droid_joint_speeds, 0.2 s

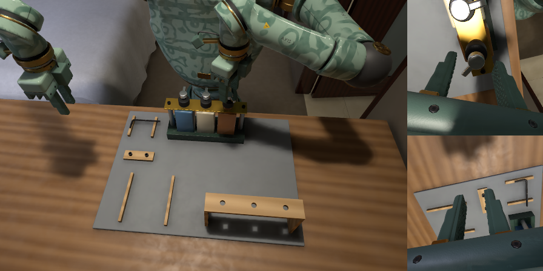R joints 130 52 -111 102 141 -108 -13, 498 -277 236, 1 -1 -100, -100 -9 -1, 25. L joints 95 30 -71 129 146 -133 -146, 358 97 200, 0 0 -100, -91 41 0, 47. Torso joints 267. Base. Camera 853 119 695, -57 -11 -82, -17 99 -1

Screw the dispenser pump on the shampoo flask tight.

[0.00, 0.00, 0.00, 0.00, 0.00, 0.00, 0.00, 0.78, 0.46, 0.05, -0.30, -0.04, -0.05, 0.47, 1.18, 0.58, 0.000, 0.000, 0.000, 0.00]
